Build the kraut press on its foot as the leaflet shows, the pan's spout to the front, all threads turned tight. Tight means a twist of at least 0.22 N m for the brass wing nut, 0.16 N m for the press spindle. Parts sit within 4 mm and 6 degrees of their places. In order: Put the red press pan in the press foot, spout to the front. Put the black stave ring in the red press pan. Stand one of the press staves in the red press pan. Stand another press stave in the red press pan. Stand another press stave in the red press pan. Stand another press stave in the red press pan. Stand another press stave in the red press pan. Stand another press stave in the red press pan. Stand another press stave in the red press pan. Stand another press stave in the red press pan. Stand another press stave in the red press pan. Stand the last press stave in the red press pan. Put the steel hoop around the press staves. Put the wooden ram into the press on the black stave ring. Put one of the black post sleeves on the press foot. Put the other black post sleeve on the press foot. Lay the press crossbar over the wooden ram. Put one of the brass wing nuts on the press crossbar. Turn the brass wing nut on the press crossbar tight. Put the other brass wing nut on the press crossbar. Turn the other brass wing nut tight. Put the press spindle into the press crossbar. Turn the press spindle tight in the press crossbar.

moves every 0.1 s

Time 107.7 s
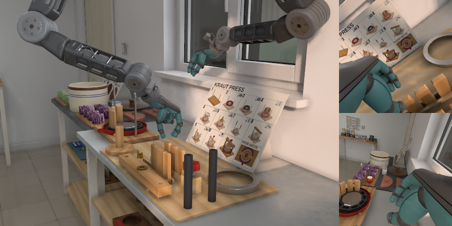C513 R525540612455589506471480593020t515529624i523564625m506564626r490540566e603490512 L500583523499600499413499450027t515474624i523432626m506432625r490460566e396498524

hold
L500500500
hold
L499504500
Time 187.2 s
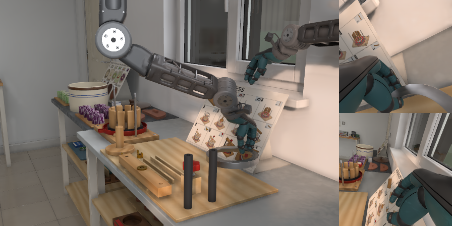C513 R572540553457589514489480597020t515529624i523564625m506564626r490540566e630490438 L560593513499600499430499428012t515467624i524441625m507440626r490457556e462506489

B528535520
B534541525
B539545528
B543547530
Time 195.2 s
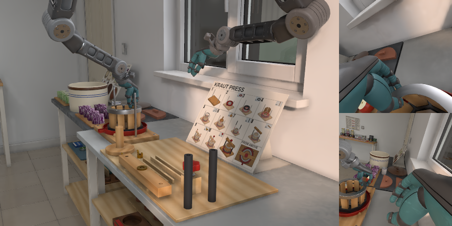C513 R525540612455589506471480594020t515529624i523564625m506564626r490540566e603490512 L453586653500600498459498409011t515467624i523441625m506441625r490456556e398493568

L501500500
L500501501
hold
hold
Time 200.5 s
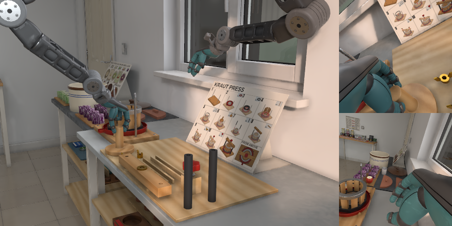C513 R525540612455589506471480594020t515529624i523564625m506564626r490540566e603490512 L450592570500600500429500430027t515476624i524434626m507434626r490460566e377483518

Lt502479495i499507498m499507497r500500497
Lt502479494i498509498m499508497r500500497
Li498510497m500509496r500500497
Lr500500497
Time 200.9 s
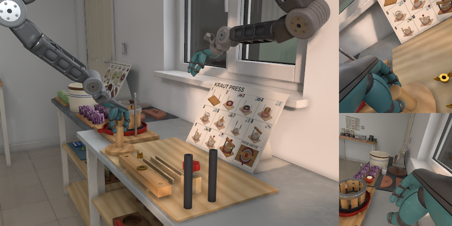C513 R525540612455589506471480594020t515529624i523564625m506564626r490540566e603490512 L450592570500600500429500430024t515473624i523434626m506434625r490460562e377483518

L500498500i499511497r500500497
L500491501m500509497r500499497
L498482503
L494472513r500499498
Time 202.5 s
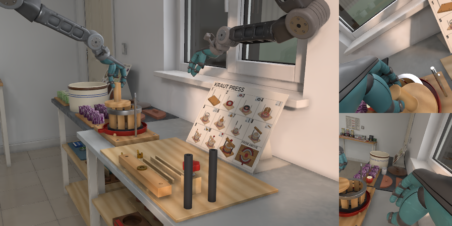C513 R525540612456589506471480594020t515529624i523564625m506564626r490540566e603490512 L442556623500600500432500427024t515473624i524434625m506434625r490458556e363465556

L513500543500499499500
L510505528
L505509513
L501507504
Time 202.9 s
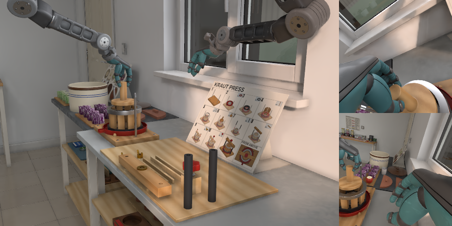C513 R525540612456589506471480594020t515529624i523564625m506564626r490540566e603490512 L446558636501600499432500426024t515473624i524434625m506434625r490458556e369472563

hold
hold
hold
L501504500
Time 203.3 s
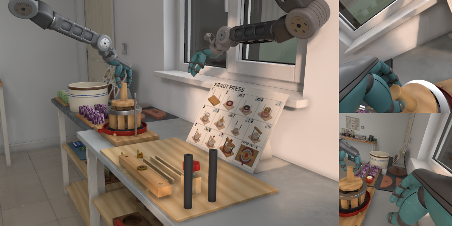C513 R525540612455589506471480594020t515529624i523564625m506564626r490540566e603490512 L446559636501600500432500426024t515473624i524434625m506434625r490458556e370472563

L501508501
L501513500
L500516500
L500521500
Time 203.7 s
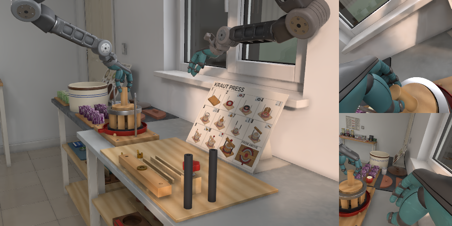C513 R525540612455589506471480594020t515529624i523564625m506564626r490540566e603490512 L446565636501600500432500426024t515473624i524434625m506434625r490458556e372475563

L500525500
L501530501
L501533500
L500528500
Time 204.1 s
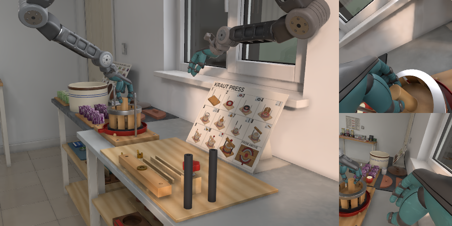C513 R525540612456589506471480594020t515529624i523564625m506564626r490540566e603490512 L447578636501600499433500426024t515473624i524434625m506434625r490458556e377480564

L499519500
L499512501
L500508501
L501504500
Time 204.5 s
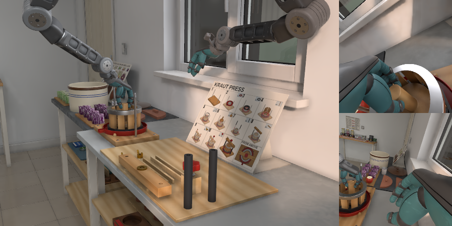C513 R525540612455589506471480594020t515529624i523564625m506564626r490540566e603490512 L446583636501600500433500426024t515473624i524434625m506434625r490458556e381483565

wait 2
L500501500500500501500
hold
Lt500490498i499506499m500505499
Lt500499500i500499500m500500501
Lt500502500i500498500m500498500
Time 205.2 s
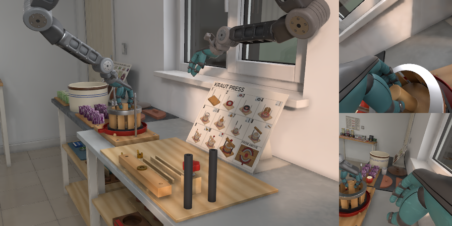C513 R525540612455589506471480594020t515529624i523564625m506564626r490540566e603490512 L447583637500600500433500426026t515474624i524434626m506434626r490458556e381483565

Lt500504500i500496500m500496500
Lt500510500i500489500m500489499r500501502
Lt500508500r500501505
Li500494500r500502506
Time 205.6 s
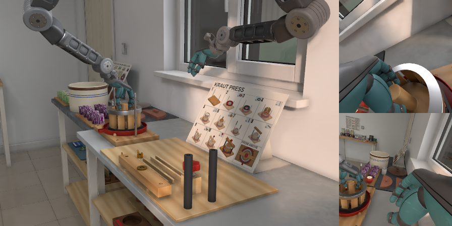C513 R525540612455589506471480594020t515529624i523564625m506564626r490540566e603490512 L446584636500600500433500426044t515482624i524423626m506424625r490458558e381483565

Lm500499500r500501506
Lr500501505
Li499501500
L500496500r500500502
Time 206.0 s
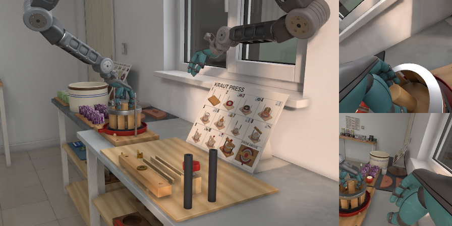C513 R525540612455589506471480594020t515529624i523564625m506564626r490540566e603490512 L446583636500600500433500426046t515484624i524422626m506423625r490460565e381483565

L500488499
L502478494t500497500i500502500m500501500
L507469485t501491499i500505499m500504499r500500499
L513467473500501500500t500496500i500503500m500502500r499500500
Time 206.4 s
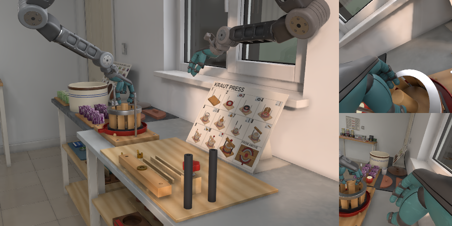C513 R525540612455589506471480594020t515529624i523564625m506564626r490540566e603490512 L448575634500600500433500426041t515481624i523425625m506424625r490460566e377481561

L519471463500502500500t501490499i500506499m500505499r500500498
L522477456500503500500t500503500i500499500m500500501r500500501
L523481454500503500500
L523484453499502500500
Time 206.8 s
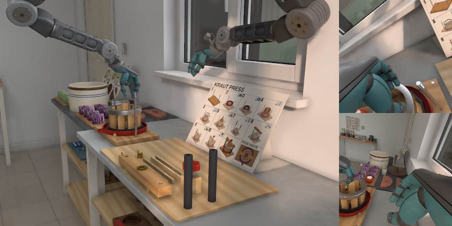C513 R525540612455589506471480594020t515529624i523564625m506564626r490540566e603490512 L456564617500600500430500429037t515479624i523427625m506426625r490460566e372479552

L524486452499502500500
L524489451500503500500t500501501
L524493451500503500500
L524497451500503500500e506508477
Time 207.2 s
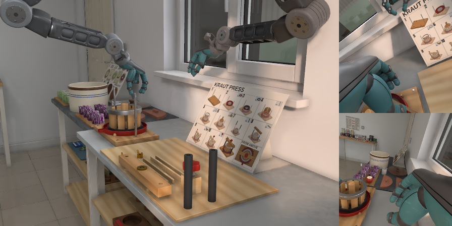C513 R525540612455589506471480594020t515529624i523564625m506564626r490540566e603490512 L467559596500600500427500431040t515481625i523426625m506426626r490460566e372482541

L525500450500503500500
L524502450500503500500
L525504450499503500500
L524505450499503500500
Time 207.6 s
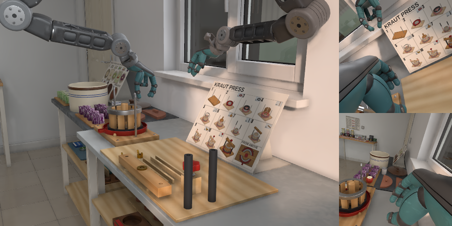C513 R525540612455589506471480594020t515529624i523564625m506564626r490540566e603490512 L477559575500600500425500434040t515481625i523426625m506426626r490460566e377486530

L525504450500503500500
L524504450500503500500
L524505450500502500500
L524505450500502500500
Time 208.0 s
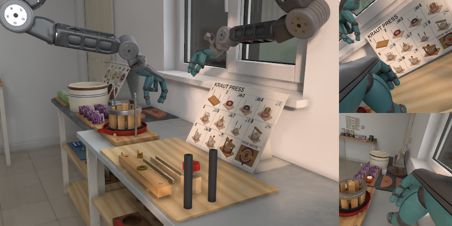C513 R525540612455589506471480594020t515529624i523564625m506564626r490540566e603490512 L487561555500600500422500437040t515481625i523426625m506426626r490460566e384489516

L525504450500503500500
L524504451500503500500e518501473
L524504450500503500500e519500474
L524504450500503500500
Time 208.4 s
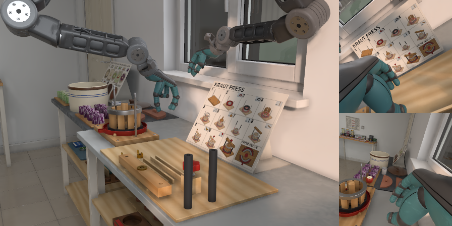C513 R525540612455589506471480594020t515529624i523564625m506564626r490540566e603490512 L498563534499600500420500440040t515481625i523426625m506426626r490460566e393489504

L525504450500503500500
L524504450500503500500
L524504450499503500500
L524504450499503500500
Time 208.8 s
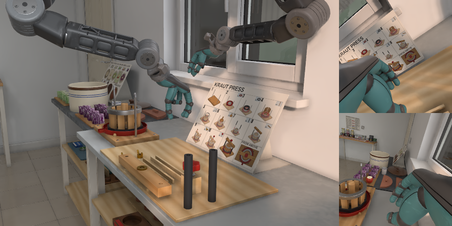C513 R525540612455589506471480594020t515529624i523564625m506564626r490540566e603490512 L508564513499600500418499443040t515481625i523426625m506426626r490460566e402487492

L524504451500502500500
L524504450500502499500
L524504450500503499500e525498488
L524504451500503500500
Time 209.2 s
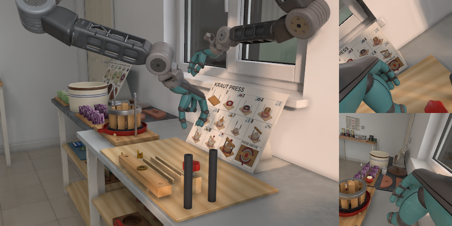C513 R525540612455589506471480594020t515529624i523564625m506564626r490540566e603490512 L519566492500600500416500446040t515481625i523426625m506426626r490460566e413485485

L524504452500503500500
L523504453499503500500
L521504457
L516506467500502500500
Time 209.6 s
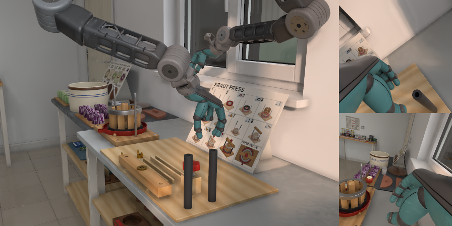C513 R525540612455589506471480594020t515529624i523564625m506564626r490540566e603490512 L529568472499600500414499449040t515481625i523426625m506426626r490460566e426485481

L509510481
L503510493
hold
L500501500
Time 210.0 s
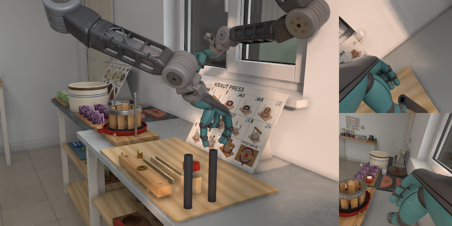C513 R525540612455589506471480594020t515529624i523564625m506564626r490540566e603490512 L531571467499600500413500451040t515481625i523426625m506426626r490460566e431485482

hold
hold
L498504501
L497509501
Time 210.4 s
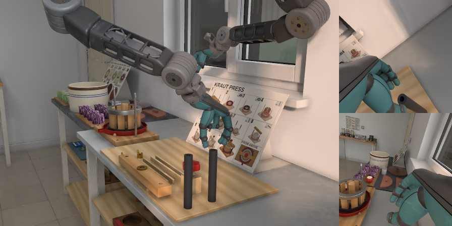C513 R525540612455589506471480594020t515529624i523564625m506564626r490540566e603490512 L531572468499600500413500451040t515481625i523426625m506426626r490460566e431485482

L498516501499500499500
L499520501t500493500i500505501m500507500e507511513
L500519501t500487500i500511501m500513500e508512514
L500513501t500487500i500512500m500513500e507509511
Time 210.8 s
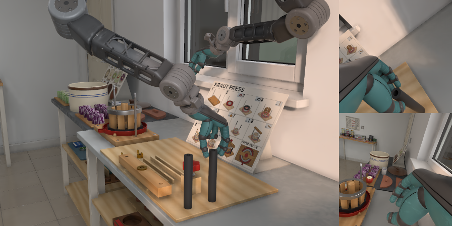C513 R525540612455589506471480594020t515529624i523564625m506564626r490540566e603490512 L531580468500600499413500450023t515472625i524433626m506435626r490460566e433489486

L500506500t500496499i500504499m500503499
L499502500t501489497i499507498m500505498r500500498
Lt502479493i499511497m499509496r500500497
Lt502474490i498514495m499513494r500500497
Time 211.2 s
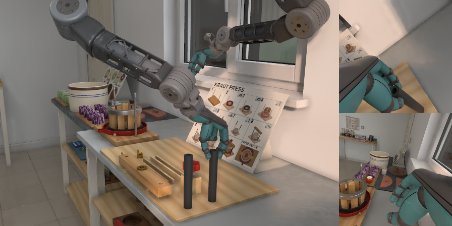C513 R525540612455589506471480594020t515529624i523564625m506564626r490540566e603489512 L530580468500600499413500451013t515467624i524437626m506440625r490460564e434490488

Li498514495m499511495r500500497
Li497516494r500500497
Lr500500497
Lr500499497
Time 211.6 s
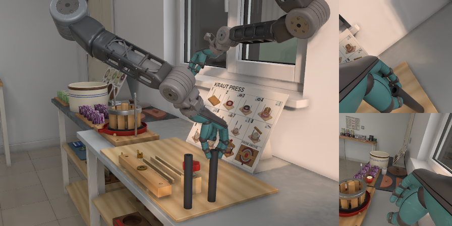C513 R525540612455589506471480594020t515529624i523564625m506564626r490540566e603489512 L530580468500600499413500451011t515466624i524437625m505442624r490460560e434490488

hold
Lr500499497
hold
hold
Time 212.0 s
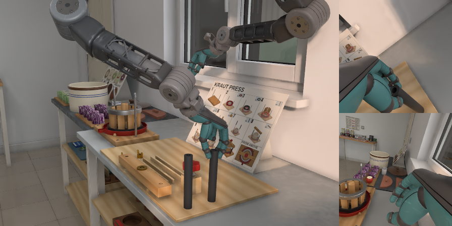C513 R525540612455589506471480594020t515529624i523564625m506564626r490540566e603489512 L530580468500600499413500451011t515466624i524437625m505442624r490458557e434490488

L500491500t503477491m501508497r500499499e496501501
L500481500e490502502
L500465501e483497496
L500454505t502481493i498514495m500506497r500499499e479492490
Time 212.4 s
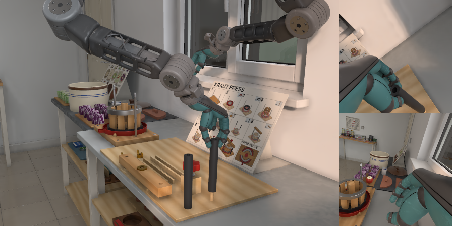C513 R525540612455589506471480594020t515529624i523564625m506564626r490540566e603490512 L530570468500600499413500451011t515466624i524437625m506442624r490457556e430490488

L499454517t501485495i498512496m500504498e478492491
L498464534501499501500t501483494i498513496m500505498e479496498
L497475547t502481493i497514495m500506497
L496483553500499500500t502480492
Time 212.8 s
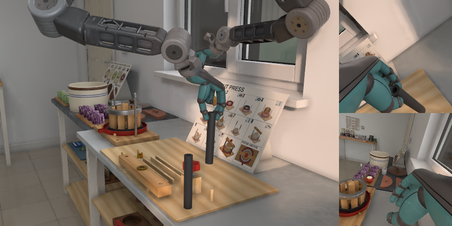C513 R525540612455589506471479594020t515529624i523564625m506564626r490540566e603489512 L529556483500600499413499450012t515466624i524437625m506442624r490457555e421488486

L494488557500498500500t502480493i497515495
L492488557t502479492m500507497
L489488555i497516495e485509518
L487488554501499500500e486506515
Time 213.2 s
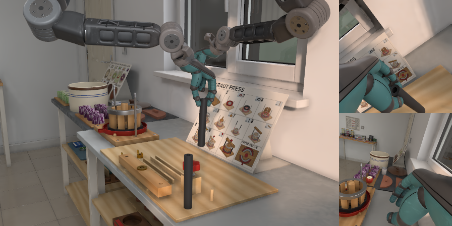C513 R525540612455589506471479594020t515529624i523564625m506564626r490540566e603489512 L525551507500600499414500449012t515466624i524437626m506442624r490457555e414491492

L484487554500498500500e486504513
L482487553500498500500e485505515
L479487553t502481493i497515495m500506497e483507520
L478487552500498500500e483507523
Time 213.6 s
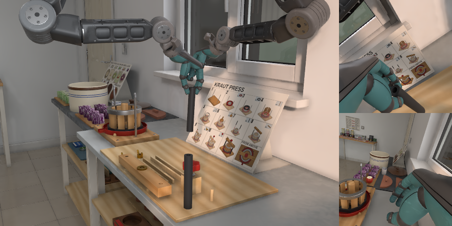C513 R525540612455589506471479594020t515529624i523564625m506564626r490540566e603490512 L517546529500600499415500447012t515466624i524437626m506442624r490457555e407493499

L476487550t502482494e482505525
L474487550e481504526
L473487550501499500500e480503527
L473487550501498500500i498514495m500505498e481502529
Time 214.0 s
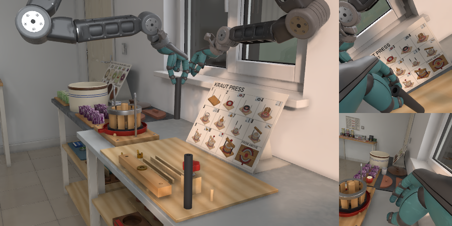C513 R525540612455589506471479594020t515529624i523564625m506564626r490540566e603490512 L506540550501600500416500445012t515467624i524437626m506442624r490457555e399495510

L472487549500498501500
L472487549500498501500
L472487549500498500500
L472487549t502483494
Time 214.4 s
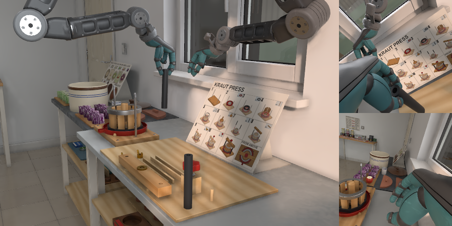C513 R525540612455589506471479594020t515529624i523564625m506564626r490540566e603490512 L494535571500600499418500443012t515467624i525437626m506442624r490457555e391495522

L470487549500499500500
L470487548500498500500
L470487548
L470487548t503483494
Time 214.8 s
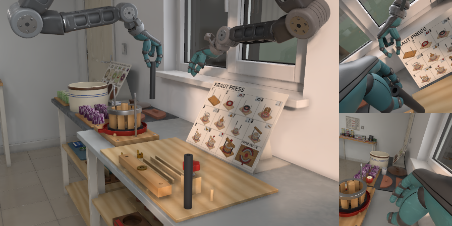C513 R525540612455589506471479594020t515529624i523564625m506564626r490540566e603490512 L481529591500600499419500442012t515467624i525438626m506442624r490457555e381490535

L469488548500498500500
L469489548
L469489547
L468490548501499500500
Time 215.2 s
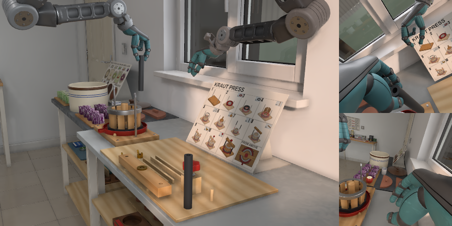C513 R525540612455589506471479594020t515529624i523564625m506564626r490540566e603490512 L467525611500600499420500441012t515467624i525438626m506442624r490457555e373482546

L468491548501498500500
L468493547500498500500
L467494547
L467496547500499500500
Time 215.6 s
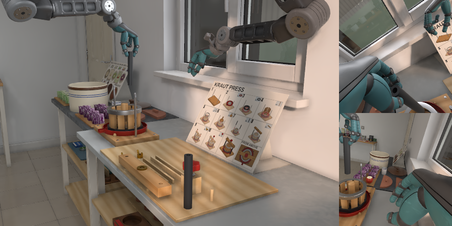C513 R525540612455589506471479594020t515529624i523564625m506564626r490540566e603490512 L453522631500600499421500439012t515467624i525438626m506442624r490457555e369475554

L467496547500498500500
L467496547
L467496547
L467497546501499501500
